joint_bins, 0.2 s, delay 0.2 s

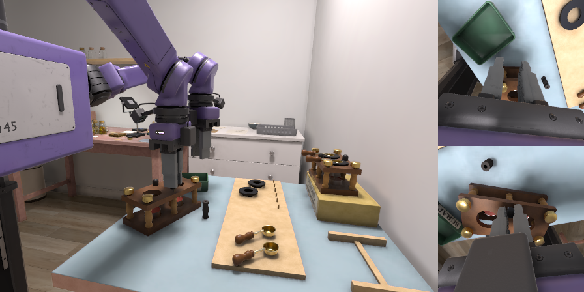R joints 132 1 56 105 -31 -65 103, 381 50 91, 0 1 -100, -14 -99 -1, 12. L joints 120 58 64 124 -47 -98 -35, 409 198 117, 0 0 -100, 80 -61 0, 25. Torso joints 672. Base. Camera 535 -414 263, -12 97 -20, 99 13 2

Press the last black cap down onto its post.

129 128 128 129 128 128 128 1 129 128 128 129 129 128 129 68 127 128 128 128
